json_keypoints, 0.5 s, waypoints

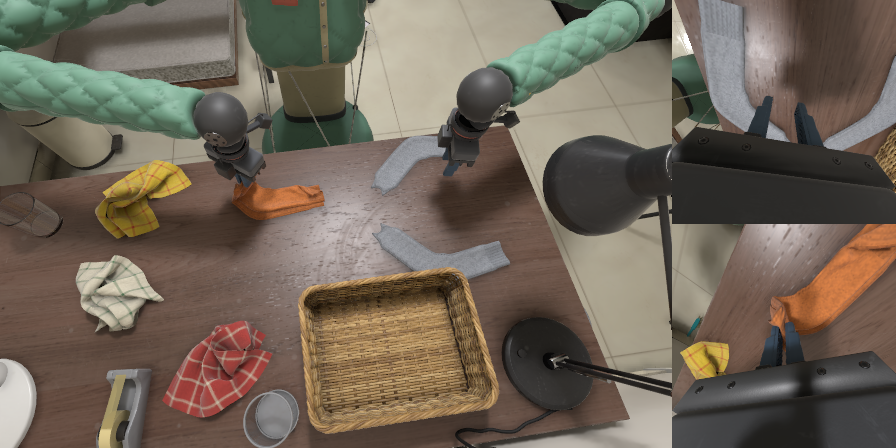R 582 -165 75, -4 -8 -100, 56 82 -8, 7. L 589 300 83, 0 0 -100, 99 -17 0, 32. Base. Camera 997 16 740, -40 2 -92, 9 100 -1
{"right": {"points": [586.8, -156.3, 194.7, 574.6, -176.4, 76.3, 589.6, -154.5, 74.0]}, "left": {"points": [589.3, 299.4, 202.7, 614.8, 295.2, 82.6, 563.5, 304.1, 82.7]}, "base": [0.0, 0.0, 0.000]}

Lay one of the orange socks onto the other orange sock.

{"right": {"points": [616.7, -89.5, 167.0, 593.5, -138.6, 59.4, 603.0, -120.8, 51.4]}, "left": {"points": [589.4, 298.9, 203.1, 615.0, 295.0, 83.0, 563.6, 303.4, 83.1]}, "base": [-0.3, -0.4, 0.000]}
